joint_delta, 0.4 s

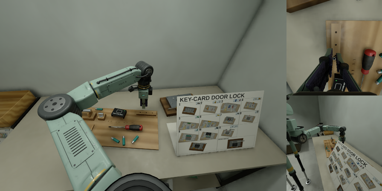R joints -45 95 86 105 -96 -93 40, 715 -62 848, 0 0 -100, -99 17 0, 8. Torso joints 617. Base. Camera 239 -9 1354, 74 -8 -66, -10 -99 0

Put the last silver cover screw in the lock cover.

R664516504408487495376498 T502 B500500500
